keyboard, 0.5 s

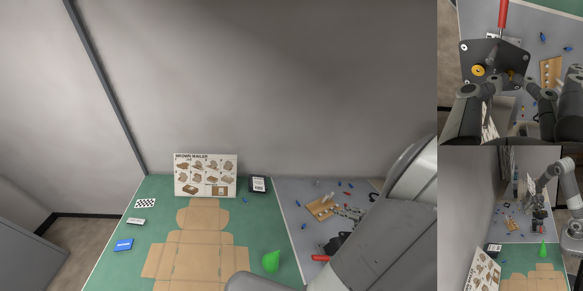R 576 658 231, 2 100 7, -10 -7 99, 4, tips 0 -14 173, 30 113 167, 0 14 177, -30 116 164. Base. Camera 904, 0 62 79, 100 0 0

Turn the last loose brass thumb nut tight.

> d2 r4 s1 i4 e51 j9 x3 thumb 0 -7 3 index 0 -1 1 middle 0 11 5 ring 0 -6 5
